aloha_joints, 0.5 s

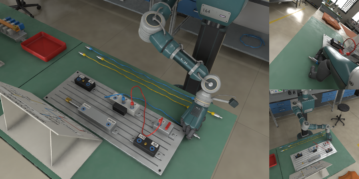R joints 77 0 -105 80 39 -71 105, 556 182 -4, 2 12 -99, 99 -12 0, 14, tips 17 26 106, 17 68 107, 7 43 74, -10 40 66, -21 39 59. Torso joints 668. Base. Camera 1082 217 782, -56 -35 -75, -56 83 3
[1.338, -0.002, -1.835, 1.396, 0.683, -1.246, 1.838, 0.15, 0.017, 0.026, 0.106, 0.017, 0.068, 0.107, 0.007, 0.043, 0.074, -0.010, 0.040, 0.066, -0.021, 0.039, 0.059, 0.668, 0.000, 0.000, 0.000]

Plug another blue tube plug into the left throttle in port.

[1.283, 0.143, -1.813, 1.574, 0.533, -1.072, 1.937, 0.15, 0.017, 0.026, 0.106, 0.017, 0.068, 0.107, 0.007, 0.043, 0.073, -0.010, 0.040, 0.066, -0.021, 0.039, 0.059, 0.668, 0.000, 0.000, 0.000]
